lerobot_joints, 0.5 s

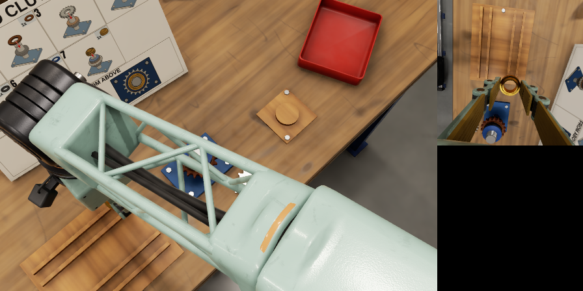R joints -12 58 57 0 65 103, 1024 214 116, -1 -1 -100, 100 -2 -1, 48. Torso joints 167. Camera 753 228 930, 25 -24 -94, -68 -74 1
{"j1.pos": -12.3, "j2.pos": 58.4, "j3.pos": 57.3, "j4.pos": -0.4, "j5.pos": 65.0, "j6.pos": 103.4, "grip.pos": 27, "t1.pos": 166.8}

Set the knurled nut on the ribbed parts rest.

{"j1.pos": -13.5, "j2.pos": 61.7, "j3.pos": 57.6, "j4.pos": -0.3, "j5.pos": 60.5, "j6.pos": 136.4, "grip.pos": 22, "t1.pos": 166.9}
